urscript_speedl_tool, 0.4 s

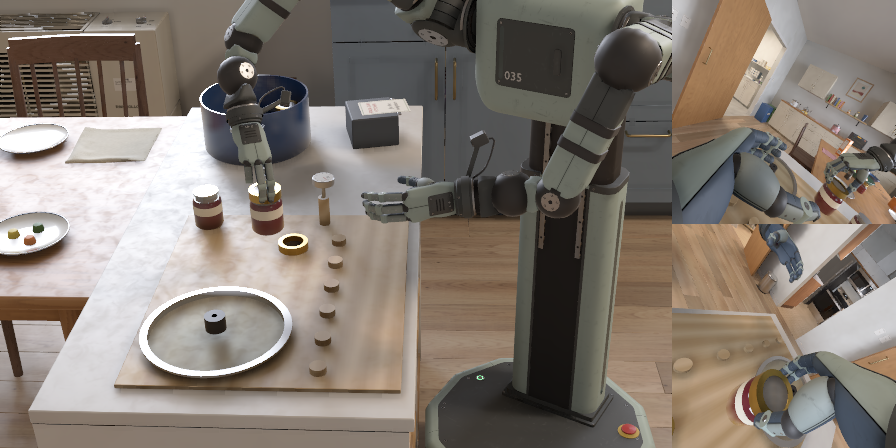R -166 803 1556, 0 100 1, 25 1 -97, 50, tips 14 9 105, 20 72 105, 5 71 105, -8 36 47. L 46 739 1410, -71 14 69, 70 0 72, 71, tips 13 3 104, 18 -81 105, 3 -81 106, -11 -81 102. Base. Camera 1792, -2 49 87, 100 5 0

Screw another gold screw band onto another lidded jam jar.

speedl(in_tool([0.111, 0.173, -0.063, 0.03, -0.02, -1.98]), a=5) # right
rq_move(144) # right
set_thumb([0.000, 0.000, 0.000]) # right
set_index([0.000, 0.000, 0.000]) # right
set_middle([0.000, 0.000, 0.000]) # right
set_ring([0.000, 0.000, 0.000]) # right
speedl(in_tool([-0.045, -0.055, 0.094, -0.33, 0.00, 0.05]), a=5) # left
rq_move(29) # left
set_thumb([0.000, 0.000, 0.000]) # left
set_index([0.000, 0.000, 0.000]) # left
set_middle([0.000, 0.000, 0.000]) # left
set_ring([0.000, 0.000, 0.000]) # left
set_base([0.000, 0.000, 0.000])
